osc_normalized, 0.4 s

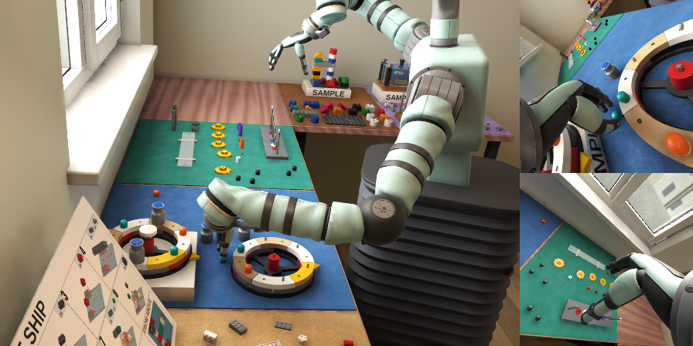R 447 -107 1056, 0 0 -100, 100 0 0, 81, tips 13 -10 103, 18 89 104, 3 90 105. L 441 436 781, 0 0 -100, -34 94 0, 24, tips 12 -21 104, 18 -58 105, 3 -57 105. Base. Camera 162 1348 1428, 21 -88 -43, -96 -26 8

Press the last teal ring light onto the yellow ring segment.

[0.000, 0.000, 0.000, 0.000, 0.000, 0.000, -1.00, 0.000, 0.000, 0.000, 0.000, 0.000, 0.000, 0.000, 0.000, 0.000, 0.001, -0.001, -0.055, 0.008, 0.005, 0.000, 0.72, -0.002, -0.014, 0.000, 0.000, 0.029, 0.000, -0.001, 0.037, 0.000, 0.000, 0.000, 0.000]
